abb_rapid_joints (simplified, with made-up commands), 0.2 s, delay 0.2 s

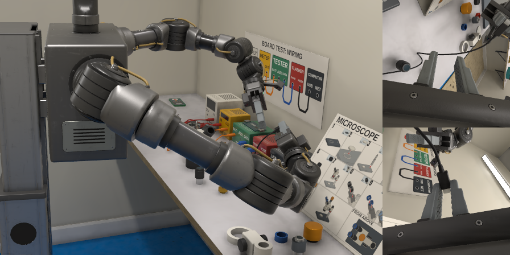R joints 63 24 -97 74 34 39 -47, 600 26 240, 10 94 33, -64 -19 75, 15. L joints 92 44 -100 83 -45 40 118, 594 193 205, -3 -77 -64, -42 -57 70, 29. Torso joints 705. Base. Camera 4 -1352 716, 22 93 -31, 98 -22 3
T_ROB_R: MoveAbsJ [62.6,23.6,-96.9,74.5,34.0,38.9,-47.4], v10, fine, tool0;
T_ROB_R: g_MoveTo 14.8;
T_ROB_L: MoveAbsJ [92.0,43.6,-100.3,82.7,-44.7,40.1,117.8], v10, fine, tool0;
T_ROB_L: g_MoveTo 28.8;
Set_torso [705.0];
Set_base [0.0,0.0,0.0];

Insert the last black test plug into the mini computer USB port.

T_ROB_R: MoveAbsJ [62.6,23.6,-96.9,74.6,34.0,38.9,-47.4], v10, fine, tool0;
T_ROB_R: g_MoveTo 0.0;
T_ROB_L: MoveAbsJ [79.4,42.6,-88.4,86.1,-26.1,43.2,113.1], v300, fine, tool0;
Set_base [0.1,0.0,0.0];
